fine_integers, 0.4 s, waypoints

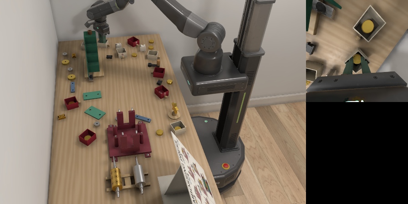R 583 -439 27, 0 0 -100, 49 -87 0, 22. Base. Camera 628 1318 1097, -15 -73 -67, -98 19 2
58339,-43899,2673,30346,8032,-19,2215,0,0,0

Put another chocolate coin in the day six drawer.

58322,-43886,3246,30327,8029,-9,2196,-2,16,1
